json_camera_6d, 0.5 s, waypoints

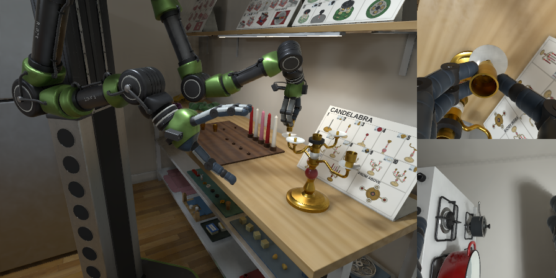R 52 13 508, 90 28 -34, 13 -91 -40, 126, tips 0 -75 146, 12 74 147, -12 74 147. L 297 -65 951, -2 94 33, 67 -23 71, 18, tips 0 17 144, 12 -17 146, -12 -17 146. Base. Camera 535, 0 -93 -36
{"right": {"position": [0.052, 0.013, 0.508], "rotation": [0.423, -0.319, 0.848, 0.127, -0.906, -0.404], "gripper": 0.126, "thumb": [0.000, -0.075, 0.146], "index": [0.012, 0.074, 0.147], "middle": [-0.012, 0.074, 0.147]}, "left": {"position": [0.297, -0.065, 0.951], "rotation": [-0.744, -0.235, 0.625, 0.667, -0.228, 0.709], "gripper": 0.018, "thumb": [0.000, 0.017, 0.144], "index": [0.012, -0.017, 0.146], "middle": [-0.012, -0.017, 0.146]}, "base": [0.000, 0.000, 0.000]}

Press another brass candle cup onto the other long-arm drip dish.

{"right": {"position": [0.052, 0.013, 0.508], "rotation": [0.423, -0.320, 0.848, 0.126, -0.906, -0.405], "gripper": 0.126, "thumb": [0.000, -0.075, 0.146], "index": [0.012, 0.074, 0.147], "middle": [-0.012, 0.074, 0.147]}, "left": {"position": [0.300, -0.059, 0.954], "rotation": [-0.745, -0.233, 0.625, 0.667, -0.227, 0.710], "gripper": 0.003, "thumb": [0.000, -0.004, 0.135], "index": [0.012, 0.001, 0.139], "middle": [-0.012, 0.001, 0.139]}, "base": [0.000, 0.000, 0.000]}
